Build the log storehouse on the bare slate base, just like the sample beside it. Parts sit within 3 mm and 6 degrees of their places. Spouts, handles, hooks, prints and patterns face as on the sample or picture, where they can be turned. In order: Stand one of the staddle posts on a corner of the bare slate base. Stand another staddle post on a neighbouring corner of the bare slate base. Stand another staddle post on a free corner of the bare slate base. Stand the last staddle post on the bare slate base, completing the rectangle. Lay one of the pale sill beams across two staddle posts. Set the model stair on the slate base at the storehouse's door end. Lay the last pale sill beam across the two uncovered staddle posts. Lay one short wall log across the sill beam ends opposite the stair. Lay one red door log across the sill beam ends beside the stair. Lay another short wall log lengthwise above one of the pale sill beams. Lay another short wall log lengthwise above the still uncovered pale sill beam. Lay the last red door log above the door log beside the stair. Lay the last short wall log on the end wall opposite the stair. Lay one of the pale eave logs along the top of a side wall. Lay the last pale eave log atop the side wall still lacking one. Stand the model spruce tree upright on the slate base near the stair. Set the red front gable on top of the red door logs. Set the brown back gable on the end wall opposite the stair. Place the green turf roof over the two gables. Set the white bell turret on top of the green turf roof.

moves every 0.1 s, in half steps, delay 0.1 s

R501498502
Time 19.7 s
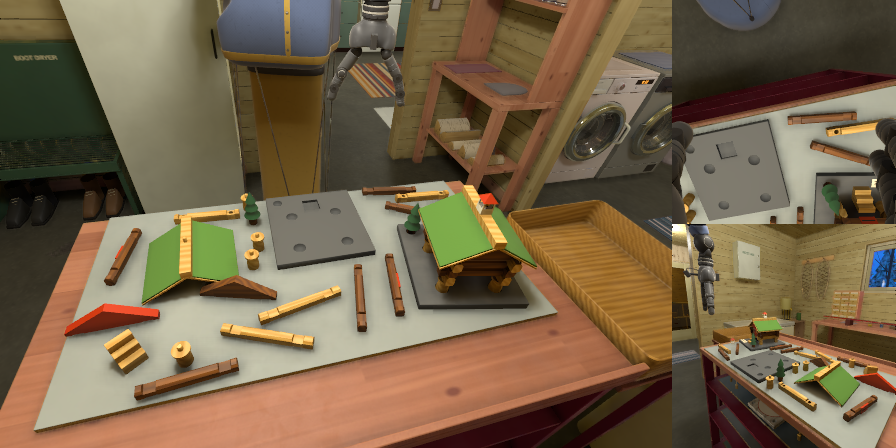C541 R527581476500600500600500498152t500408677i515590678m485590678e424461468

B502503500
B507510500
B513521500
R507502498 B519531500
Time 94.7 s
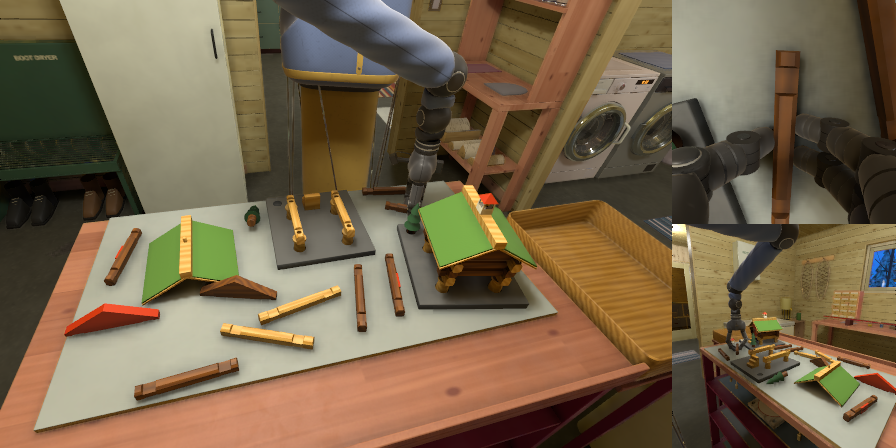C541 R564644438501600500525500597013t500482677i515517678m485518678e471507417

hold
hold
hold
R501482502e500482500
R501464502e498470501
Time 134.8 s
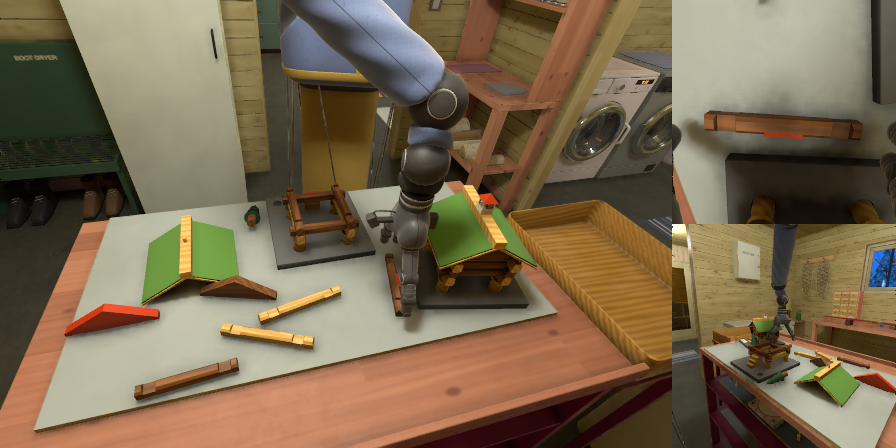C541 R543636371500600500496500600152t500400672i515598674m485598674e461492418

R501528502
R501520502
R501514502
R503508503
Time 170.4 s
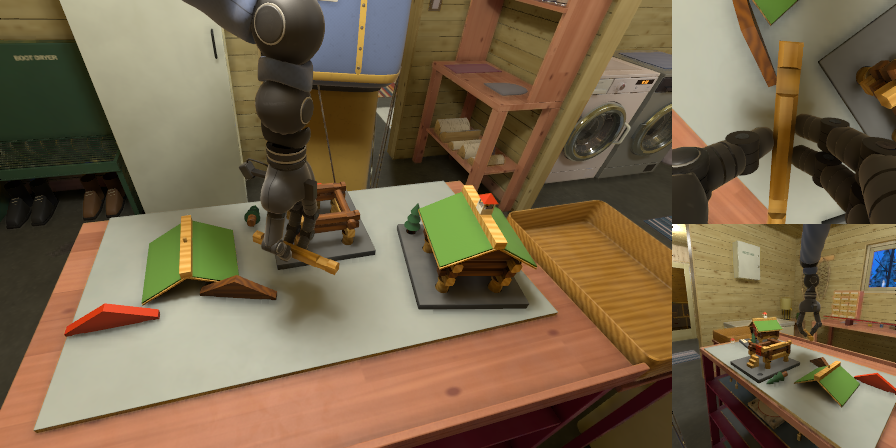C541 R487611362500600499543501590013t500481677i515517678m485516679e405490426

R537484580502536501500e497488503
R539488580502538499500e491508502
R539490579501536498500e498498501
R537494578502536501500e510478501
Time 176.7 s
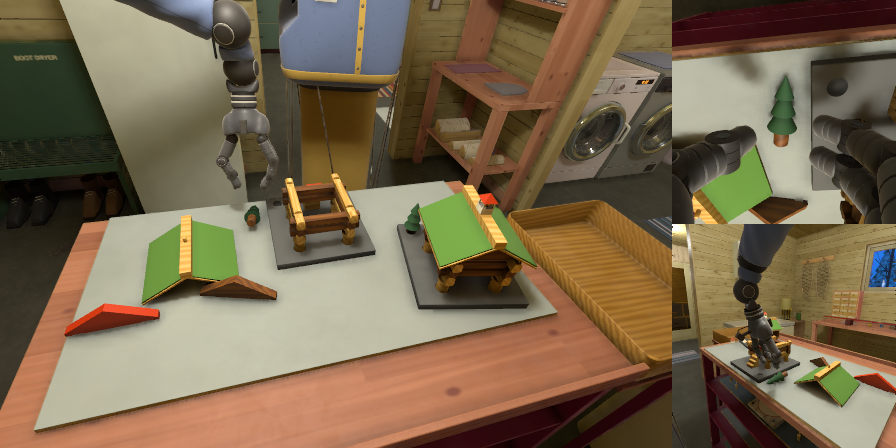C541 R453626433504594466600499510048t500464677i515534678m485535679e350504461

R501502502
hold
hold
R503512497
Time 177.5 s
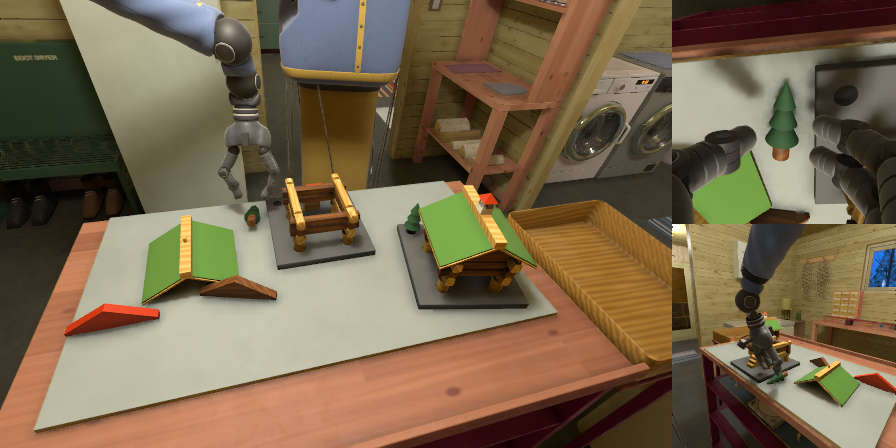C541 R454633431503594466600500510048t500464677i515534678m485535679e352508459

R503526490500500500500
R503518497
R503510497m500500499
Ri500504501
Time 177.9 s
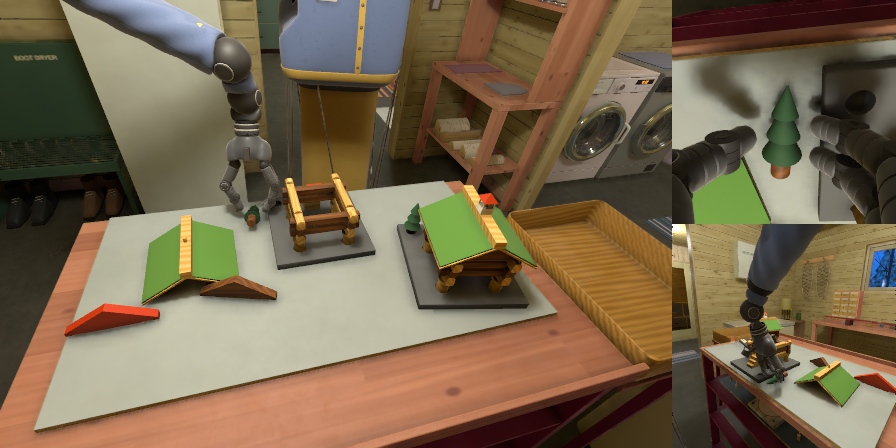C541 R454640429503594466600500510046t500464677i515531677m485535679e352513458

Rt500506500i500498502m500494500
R504504501i500498501m500495500
Rt500506500i500498501m500495500
Rt500506500i500497501m500495500
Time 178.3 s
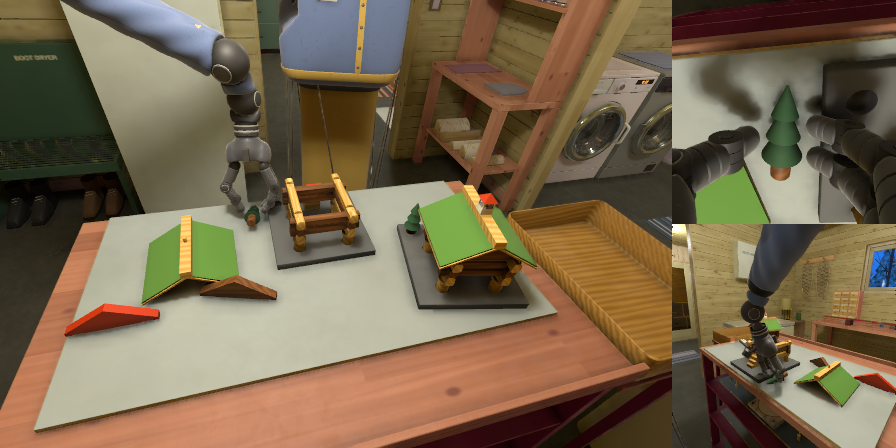C541 R454641428504594467600500510038t500468677i515527677m485531678e352514459

Rt500505500i500497501m500495500
Rt500505500i500497501m500495500
Rt500505500i500495500m500495500
Rt500505500i500495500m500495500
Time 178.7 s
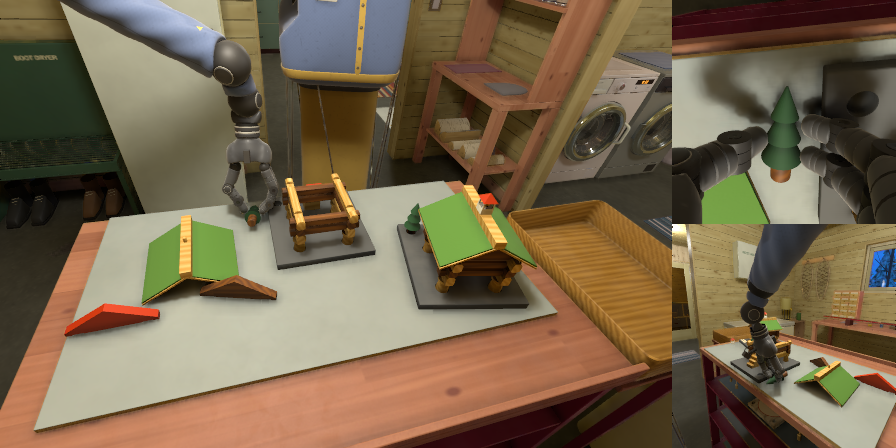C541 R454642428503594466600500510028t500474677i515524678m485526678e352514458

Rt500505500i500495500m500495500
Rt500502500i500495500m500495500
Rt500503499i500498499m500498499
Rt500505497i500497498m500496498
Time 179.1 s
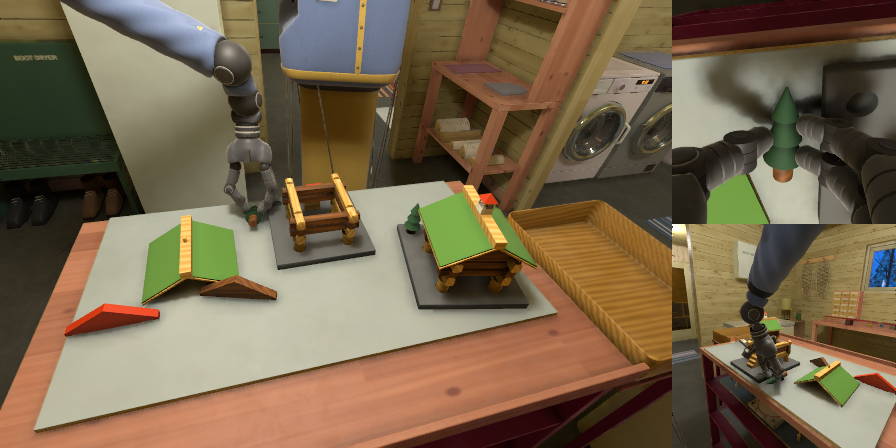C541 R454641428503594466600500510019t500479677i515520679m485521679e352514458

hold
Rt500505499i500496499m500496499
hold
hold
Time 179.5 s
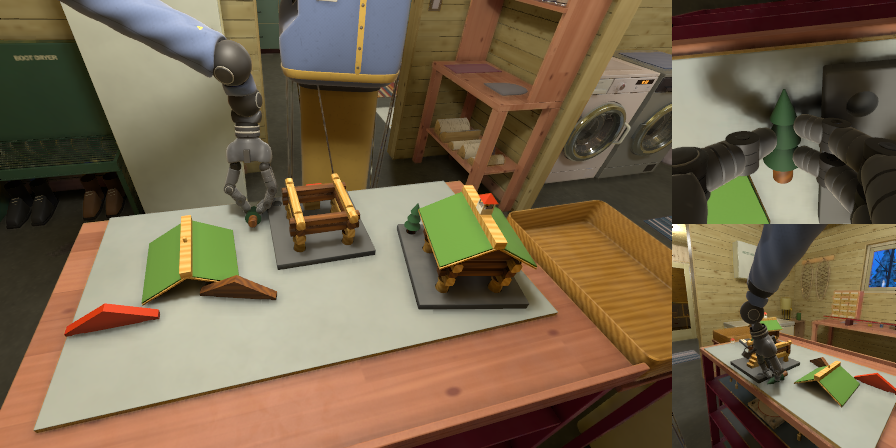C541 R454641428503594466600500510013t500482676i515517677m485519678e352514458

hold
Rt500501500i500499500m500499500
Rt500500499i500501500m500501500
Rt500498500i500502500m500502500
Rt500497500i500503500m500503500
Rt500496500i500504500m500504500
Rt500493500i500505500m500505500
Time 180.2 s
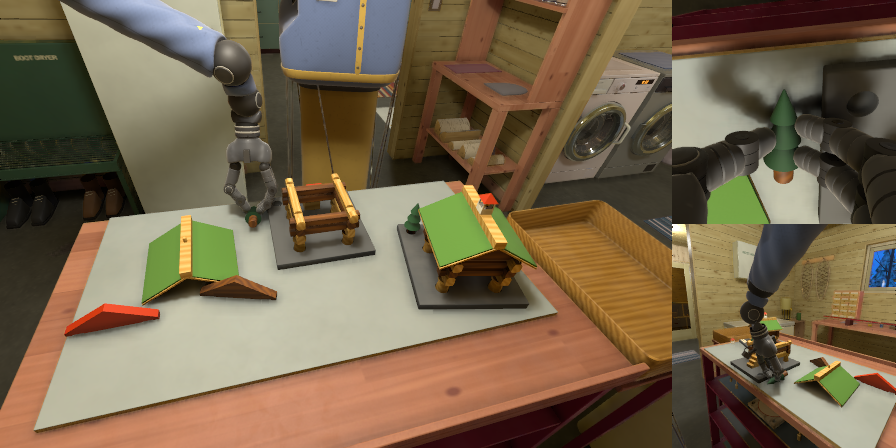C541 R454641428503594466600500510016t500481676i515519678m485520678e352514458

Rt500493500i500505500
hold
hold
hold
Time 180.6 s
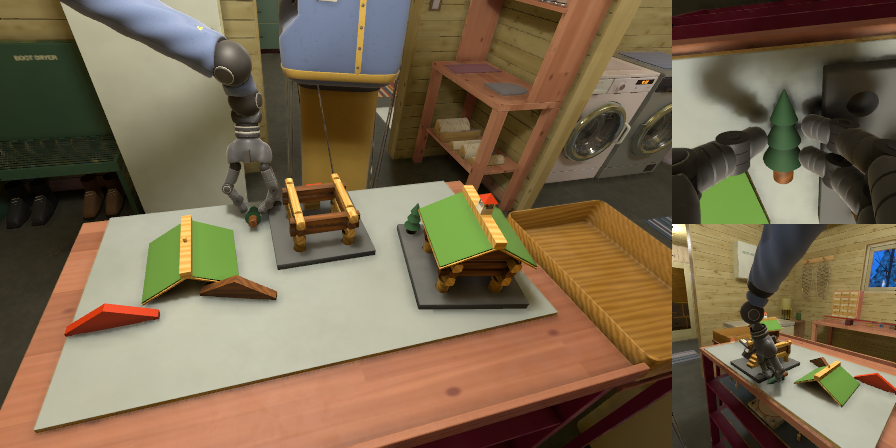C541 R454642428503594466600500510029t500473676i515525678m485525678e352514458

R499498502502500494500
R498502501503498482500t500500501
R493504502503496472500
R493504502504494468500
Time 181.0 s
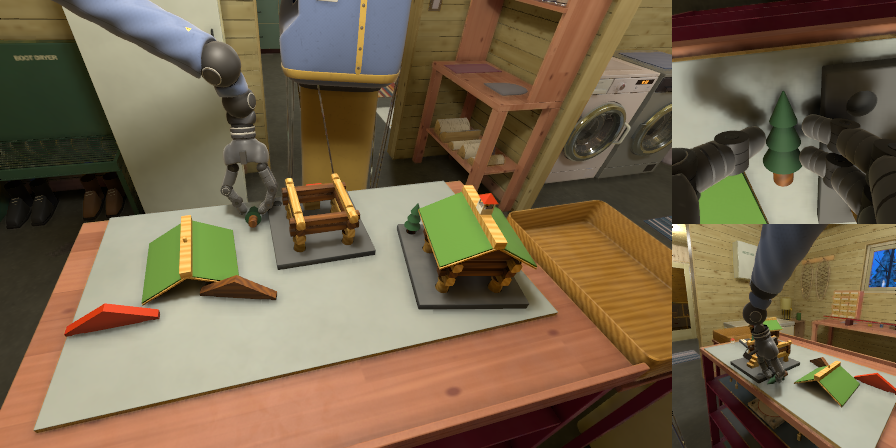C541 R454642428511594468599492510030t500473676i515525678m485525678e347516464

R494504500503494472500e434520601
R499504498502496478500
R502502499500498485500
hold
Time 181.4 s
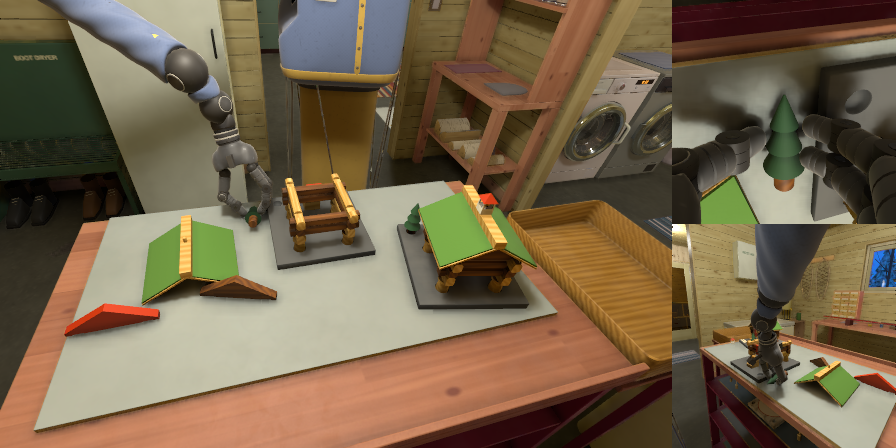C541 R453643428527592471596476513030t500473677i515525678m485525678e334520482

R504502501t500505500i500496500m500496500
R504502501
Rt500505500i500496500m500496500
Rt500505500i500496500m500501500
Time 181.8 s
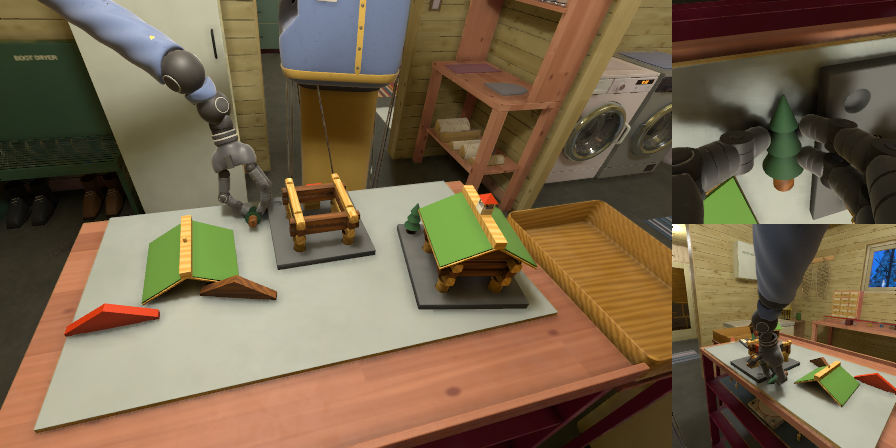C541 R453644428529591470595474513023t500477676i515522678m485523678e332521485

Rt500499500i500496500
Rt500501500i500499500m500498500
Rt500504498i500498499m500494499
Rt500509497i500495498m500492498
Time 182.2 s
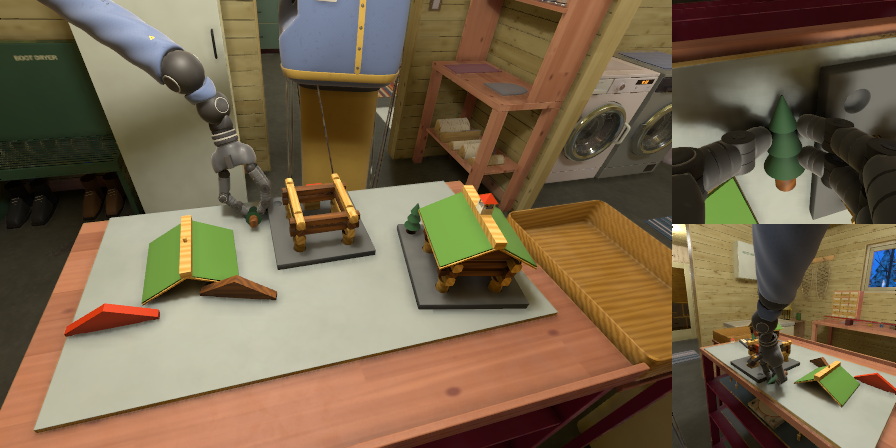C541 R453644428530591470595473514022t500478677i515520678m485523678e332521485

Rt500510497i500494498m500492498
Rt500508498i500495499m500493498
Rt500508497i500494498m500492497
hold
hold
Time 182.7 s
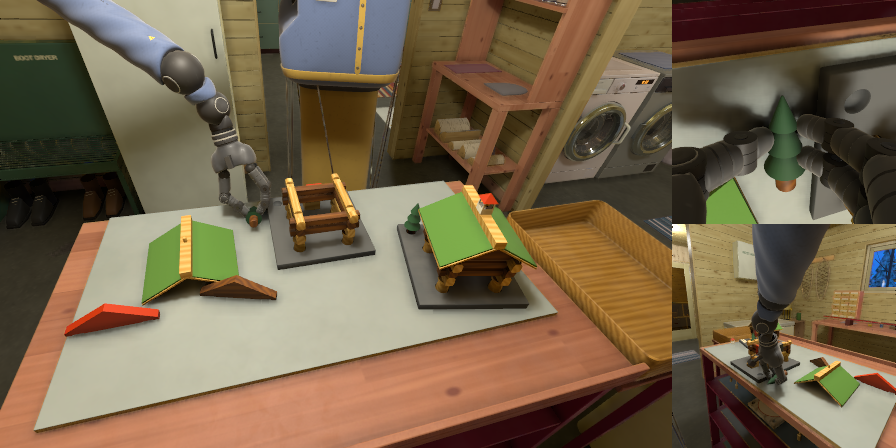C541 R453644428530591470595473514019t500480676i515520678m485523678e332521485

R502496501t500505498i500496498m500494498
R502492501t500506498
R502488501t500506498i500497499
R503484503m500495499
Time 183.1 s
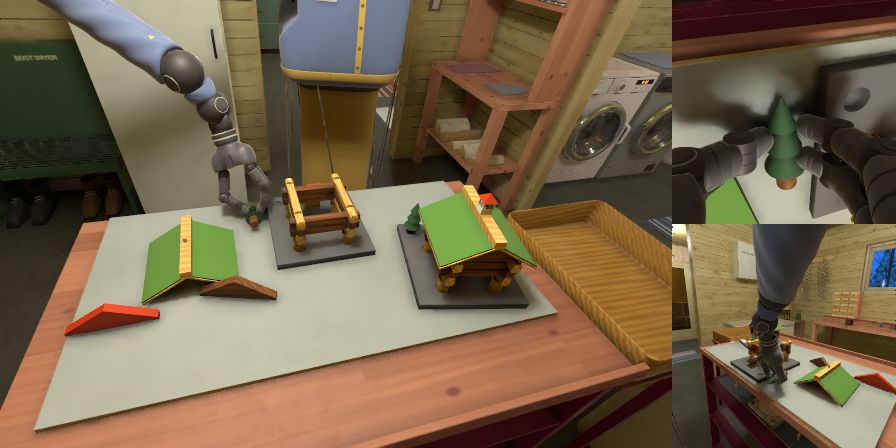C541 R453643428530591470595473514019t500479676i515519677m485522678e332521485

R503484503
R501486502t500505498
R501490502
hold
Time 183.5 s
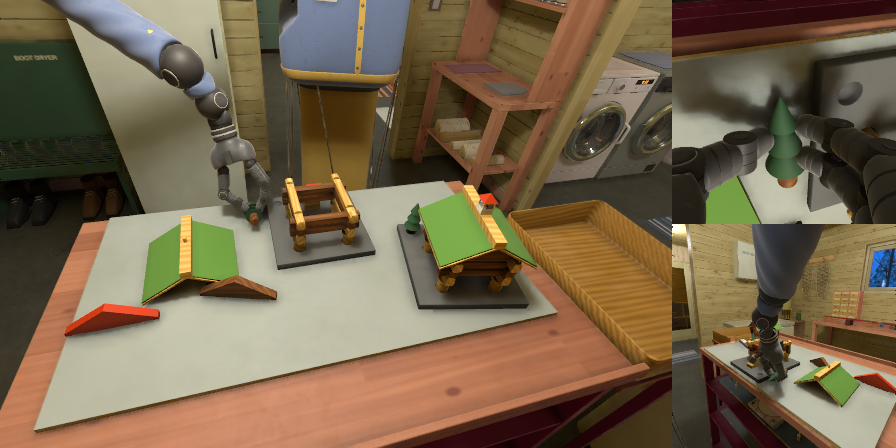C541 R453641428530591470595473514019t500480676i515519677m485522678e332520486

hold
hold
R498498501497500503500
R494498500494500509500
R490502499491502512500
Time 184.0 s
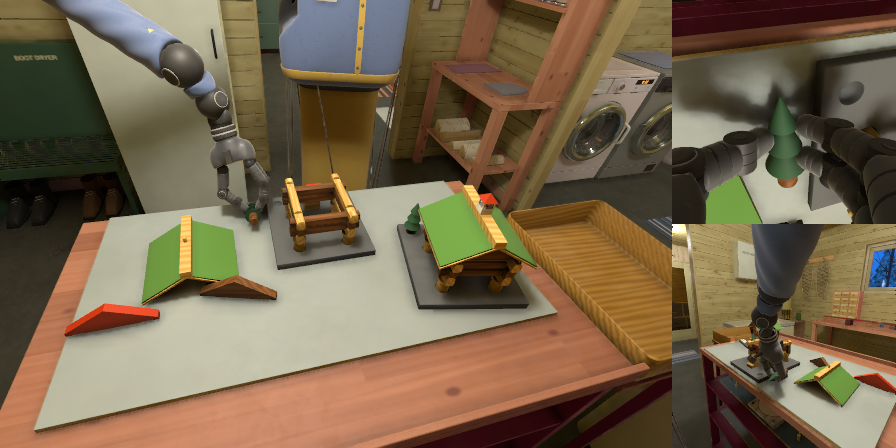C541 R452640428528591469596475514019t500480676i515519677m485522678e332520486

R488504499488502513500
R489506501491502512500
R491508502491502510500
R496508501494502507500
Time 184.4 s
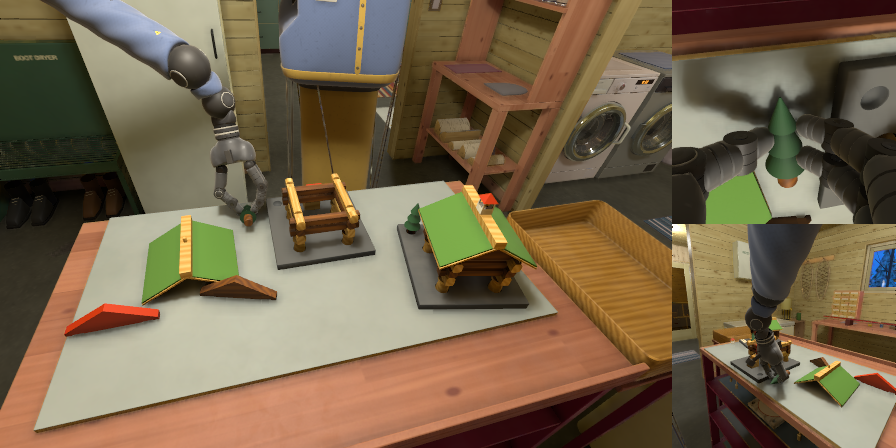C541 R449642427520591463598484514019t500480676i515519677m485522678e333520484

R500506500t500503499i500498500m500496499e501500498
Rt500501500i500499500m500499500
R502498501t500499500i500501500m500501500
Rt500498500i500502500m500502500
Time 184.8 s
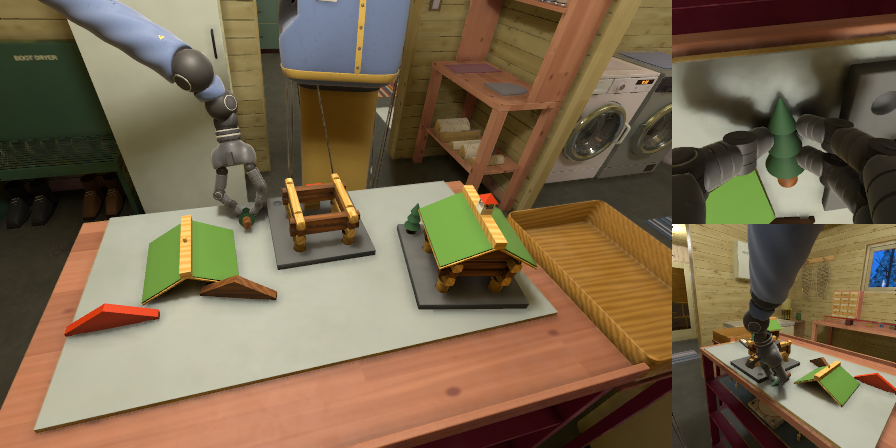C541 R449643427518590461598486514019t500479676i515520678m485522678e334521482

Rt500497500i500504500m500504500
R501498502t500496500i500505500m500505500
Rt500494500i500506500m500505500
Rt500494500m500502500
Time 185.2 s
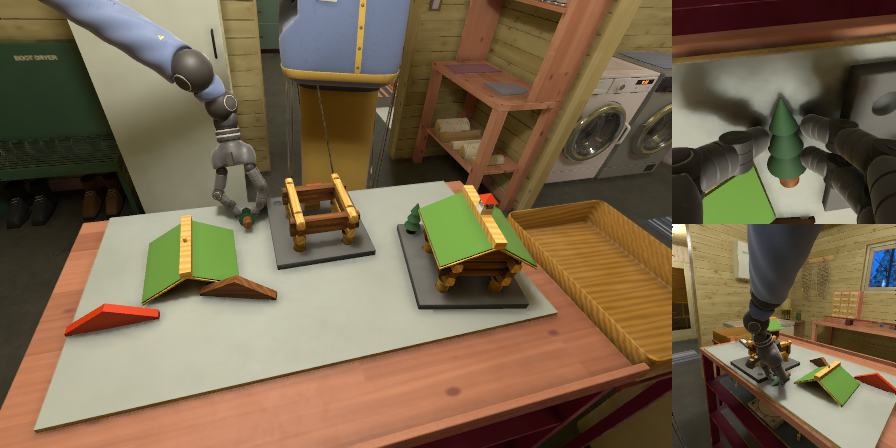C541 R448644427518590461598486514026t500476676i515523678m485526678e334521482

Ri500503500
hold
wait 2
R502498501502500501500
R504500501506500502500
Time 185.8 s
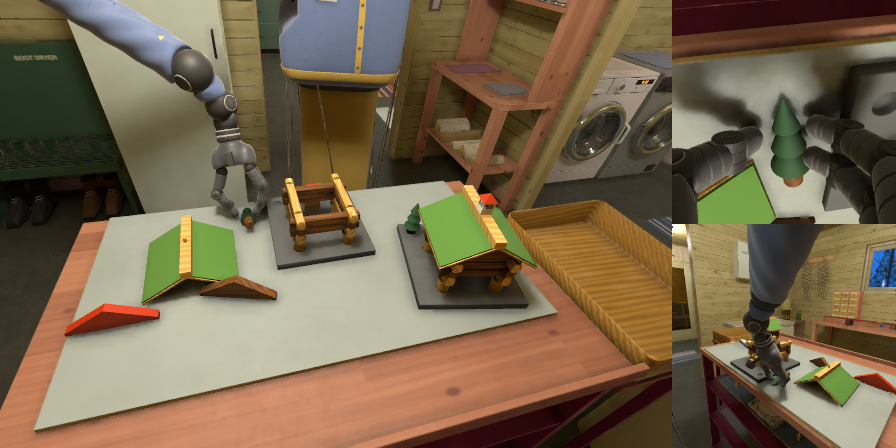C541 R448644427518590461598486514036t500470676i515528678m485529678e334521482

R504502499509498504500
R504502499511498505500
R502502499510500503500
R502502501506500502500
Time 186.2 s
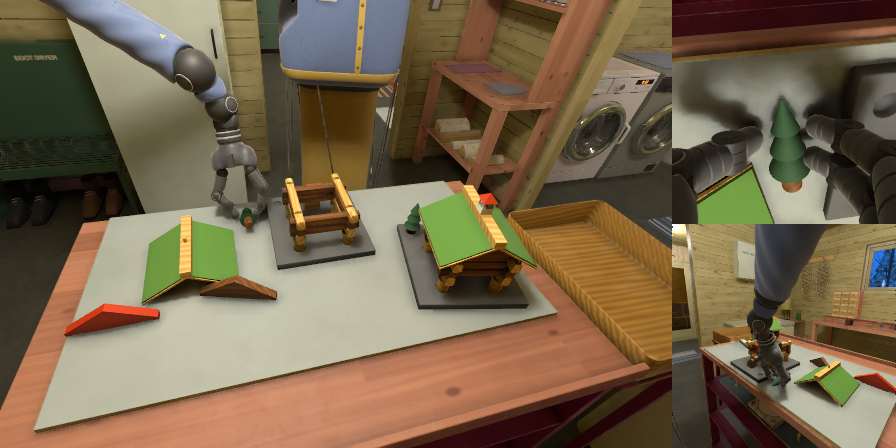C541 R449644427517593466598487514035t500470676i515528678m485529678e336519478

R503502503504500501500t500499501
hold
hold
R501502502t500499501
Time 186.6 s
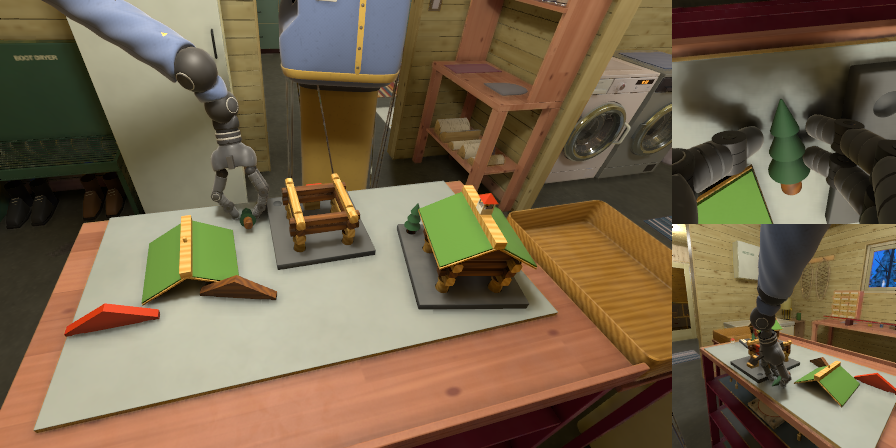C541 R449644426516594469598488513035t500471676i515528678m485529678e338518476

Rt500503501i500497501m500495500
Rt500504501i500496501
Rt500505500i500495500m500495500
Rt500506500i500494500m500500499
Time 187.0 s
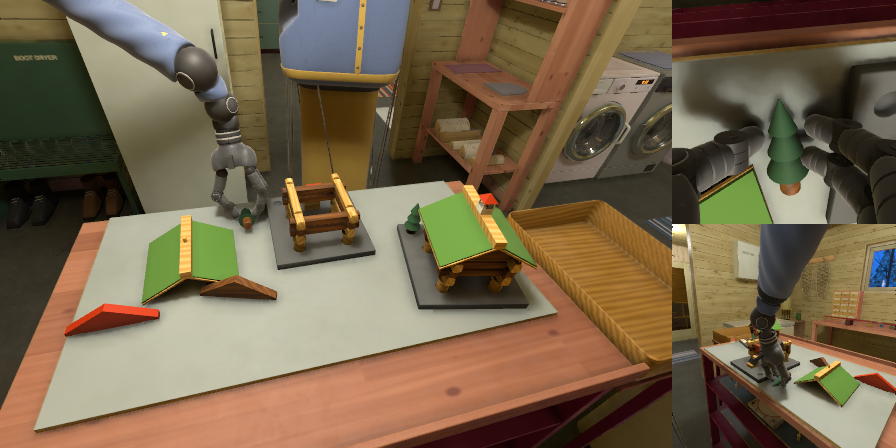C541 R449644426515594469598488513031t500472677i515526678m485526678e338518476

Rt500506500i500494500m500501500
Rt500506500i500494500
Rt500506499i500494499
Rt500502500i500499500m500499500
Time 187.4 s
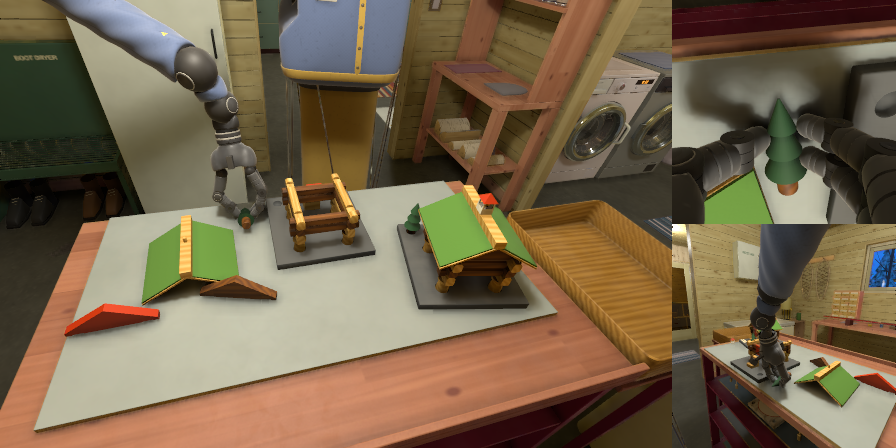C541 R448644426515594469598488513023t500477677i515520679m485526678e338518476

Rt500505498i500496498m500496499
Rt500508497i500494497m500494498
Rt500511496i500491497m500492498
Rm500493498
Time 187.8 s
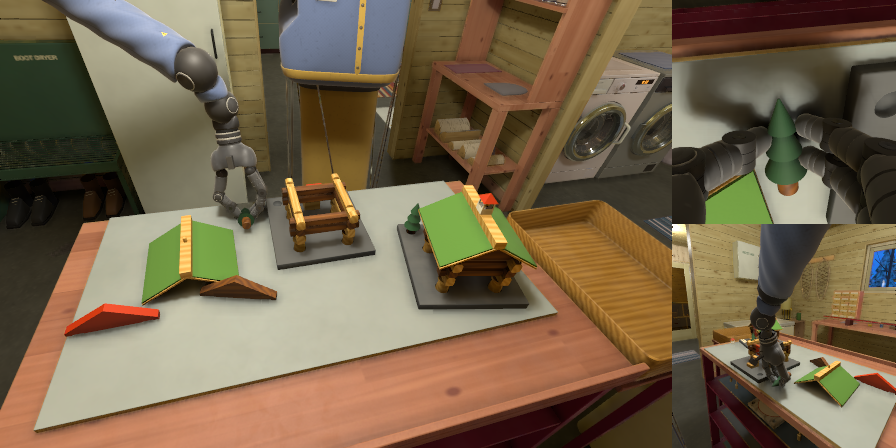C541 R449644426515594469598488513021t500478677i515518678m485524678e338518476

hold
hold
R503486503
R505470503
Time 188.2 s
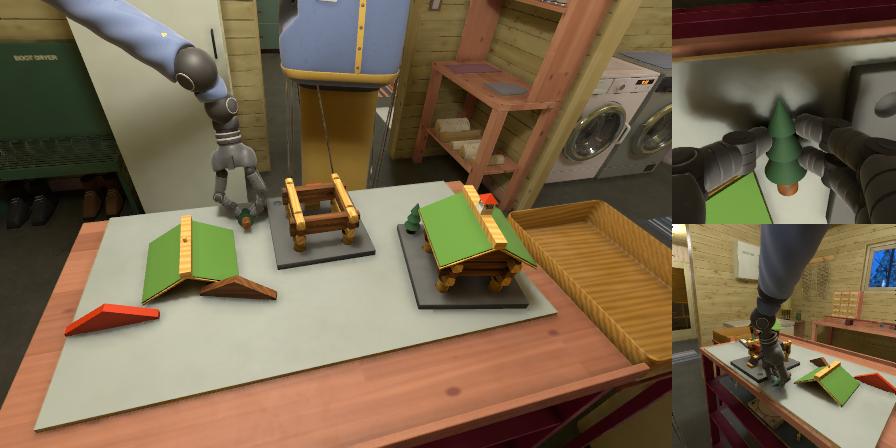C541 R449644426515594469598488513020t500479676i515518678m485524678e338518476

R507460504504504501500t500508498i500493498m500495499
R511460507508508502500t500506498i500494498m500496499
R514466504515514504500t500507498
R512476503523522506500t500508497i500493497m500495498e541464445
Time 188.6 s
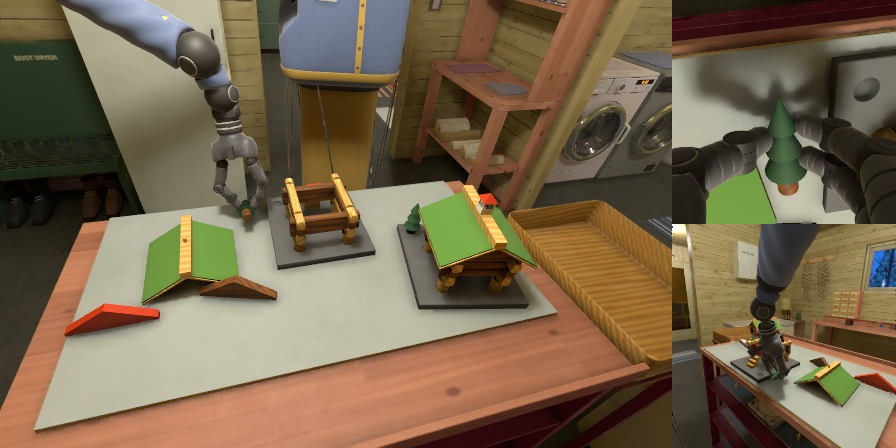C541 R450637427514595472599488509020t500479677i515518678m485524678e339514474

R510482501527526507500t500509497i500492497m500494498e545464446
R510486503528526505500e542468451
R509490504528526503500t500508497i500493498m500495499e529482466
R507488504526526503500t500509497m500494499
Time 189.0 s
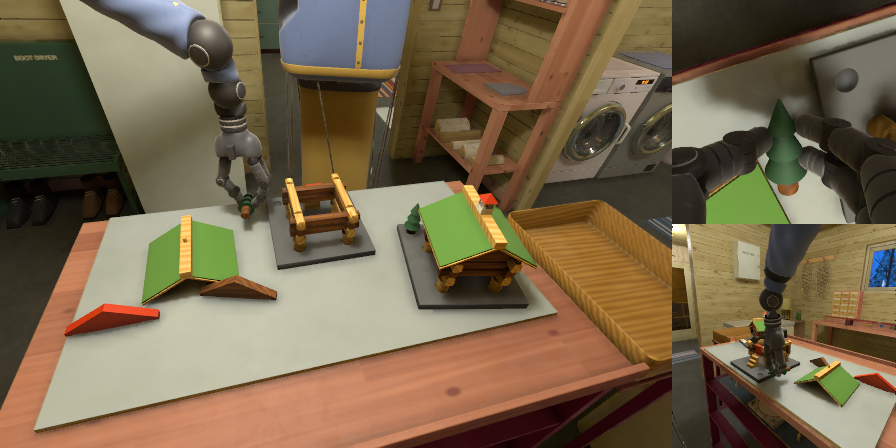C541 R451634428507599489599492489020t500479677i515518678m485524678e348507463

R508482502527524501500i500492497m500494498
R510486501527524499500t500508497i500493497m500495498
R510490503528526497500t500507498i500494498
R508490502528526497500t500506498m500496499
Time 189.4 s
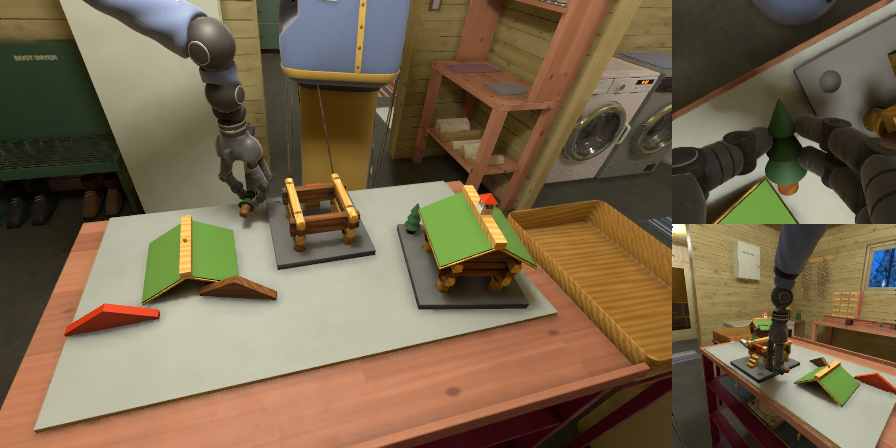C541 R453632429507599507595496469020t500479677i515518678m485524678e353505458

R508490502526526494500
R510490503527526493500
R507490506527526493500e495512505
R507492506525524492500e492512506
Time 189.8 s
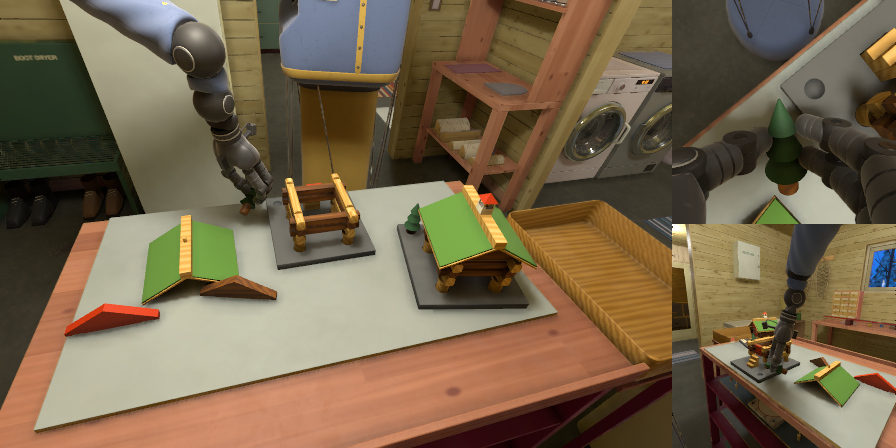C541 R455630429515596525587500451020t500479677i515518678m485524678e354507457

R509492504523524490500e487516511
R509492504524526488500
R507490504524526488500
R507492506522526485500
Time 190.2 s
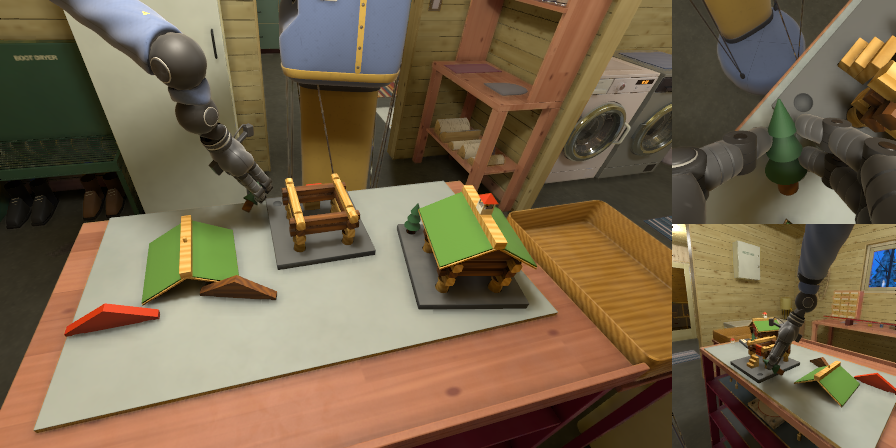C541 R456628430527588538576504436020t500479677i515518678m485524678e352510459

R509494506521526485500
R508494508521526483500
R508494508521526483500
R508496508519526482500
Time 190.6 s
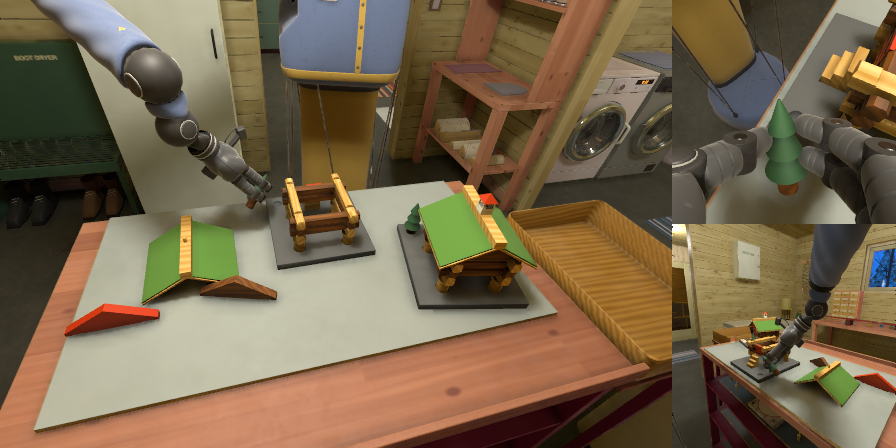C541 R458627431542579544565507425020t500479677i515518678m485524678e347516464

R511494507518526480500t500508497i500492497m500494498
R508494508518526480500t500509496m500493498
R508494508516526477500
R510496511514526477500t500509497
